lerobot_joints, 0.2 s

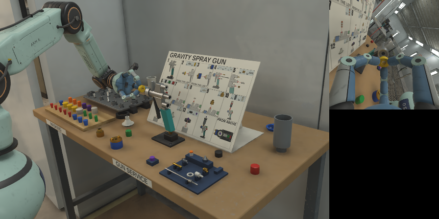R joints -28 59 79 -68 107 -142, 485 28 949, 0 -100 -2, -92 -1 38, 19, tips 0 -19 133, 15 8 133, -15 8 132. Torso joints 260. Base. Camera -170 -836 1268, 62 70 -35, 73 -68 -7
{"j1.pos": -27.7, "j2.pos": 58.9, "j3.pos": 79.1, "j4.pos": -68.2, "j5.pos": 107.3, "j6.pos": -142.2, "grip.pos": 13, "thumb_x.pos": 0.0, "thumb_y.pos": -18.6, "thumb_z.pos": 132.6, "index_x.pos": 14.7, "index_y.pos": 8.5, "index_z.pos": 132.6, "middle_x.pos": -15.0, "middle_y.pos": 8.3, "middle_z.pos": 132.4, "t1.pos": 259.6, "forward.pos": 0.0, "left.pos": 0.0, "turn_left.pos": 0.0}

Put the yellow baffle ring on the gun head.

{"j1.pos": -26.9, "j2.pos": 59.6, "j3.pos": 79.8, "j4.pos": -68.7, "j5.pos": 107.2, "j6.pos": -142.7, "grip.pos": 3, "thumb_x.pos": 0.0, "thumb_y.pos": -11.1, "thumb_z.pos": 128.0, "index_x.pos": 4.4, "index_y.pos": 2.6, "index_z.pos": 125.4, "middle_x.pos": -4.5, "middle_y.pos": 2.3, "middle_z.pos": 125.1, "t1.pos": 259.7, "forward.pos": 0.0, "left.pos": 0.1, "turn_left.pos": 0.0}
